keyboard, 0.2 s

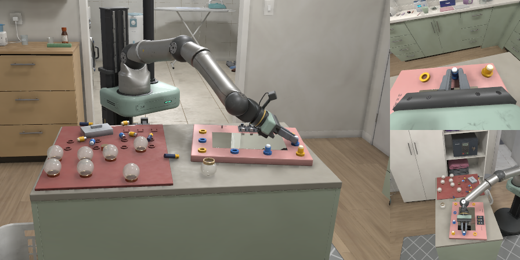R 339 515 1310, 87 50 -2, -3 0 -100, 16. Base. Camera 563, 1 35 94, 100 -3 0

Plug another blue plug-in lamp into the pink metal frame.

> z10
